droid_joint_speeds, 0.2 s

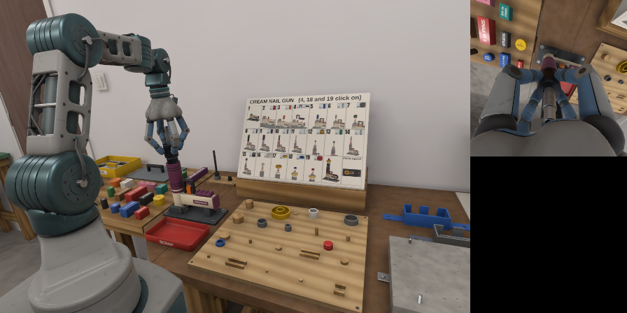R joints -57 53 16 89 0 76 128, 543 162 221, 0 0 -100, -57 -82 0, 38, tips 0 -28 156, 29 0 157, 0 30 157, -29 0 157. Torso joints 569. Base. Camera -156 -351 446, 88 37 -31, 35 -93 -11

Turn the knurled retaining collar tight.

[-0.36, 0.45, 0.20, -0.27, -0.02, 0.06, 1.63, 0.76, 0.000, -0.053, 0.018, 0.078, 0.000, 0.033, 0.000, 0.084, 0.035, -0.086, 0.000, 0.034, 0.004, 0.000, 0.000, 0.00]
